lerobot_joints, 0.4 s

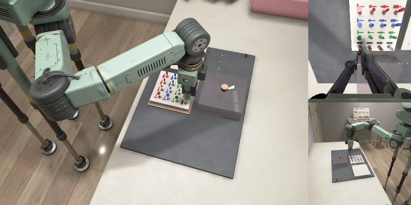R joints 56 104 -80 105 -74 96 -135, 701 -14 871, 0 0 -100, -9 100 0, 7. Torso joints 563. Base. Camera 856 -524 1628, -27 48 -83, 92 40 -6
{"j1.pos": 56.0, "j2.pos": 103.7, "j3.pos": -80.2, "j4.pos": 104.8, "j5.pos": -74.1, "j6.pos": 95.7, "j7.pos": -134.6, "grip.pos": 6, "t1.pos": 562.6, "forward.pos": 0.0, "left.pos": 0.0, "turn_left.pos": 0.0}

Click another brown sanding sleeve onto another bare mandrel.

{"j1.pos": 56.1, "j2.pos": 102.5, "j3.pos": -81.6, "j4.pos": 105.8, "j5.pos": -75.5, "j6.pos": 94.5, "j7.pos": -134.3, "grip.pos": 0, "t1.pos": 562.7, "forward.pos": -0.2, "left.pos": -0.2, "turn_left.pos": 0.0}
